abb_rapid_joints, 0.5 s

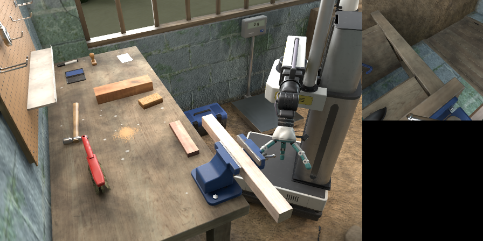R joints -93 22 29 4 -52 0, 2 640 850, -8 61 -78, -1 79 62, 142, tips 0 -109 127, 93 54 130, -99 60 124. Torso joints 563. Camera -4 1488 1688, 35 -71 -61, -92 -40 -7
MoveAbsJ [-93.3,22.1,28.6,3.5,-51.9,0.1], vmax, fine, tool0;
g_MoveTo 142.1;
Set_thumb [0.0,-108.9,127.1];
Set_index [93.1,53.6,130.5];
Set_middle [-98.7,59.6,124.3];
Set_torso [562.7];

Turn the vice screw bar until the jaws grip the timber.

MoveAbsJ [-98.6,38.9,45.2,0.2,-39.1,0.8], vmax, fine, tool0;
Set_thumb [0.0,-108.6,126.5];
Set_index [95.2,54.9,128.2];
Set_middle [-95.3,49.1,130.4];
